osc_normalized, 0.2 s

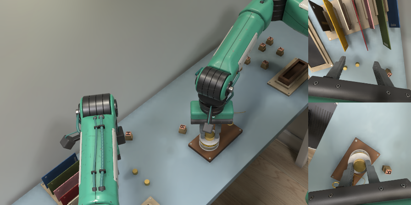R 449 38 858, 1 1 -100, 83 56 1, 29. L 608 278 897, 1 0 -100, 78 -62 0, 67. Camera 131 640 1785, 42 -50 -76, -81 -58 -7

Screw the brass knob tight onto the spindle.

[0.000, 0.000, 0.000, 0.004, 0.007, -0.344, 0.73, 0.000, 0.000, 0.000, 0.000, 0.000, 0.000, -0.22]
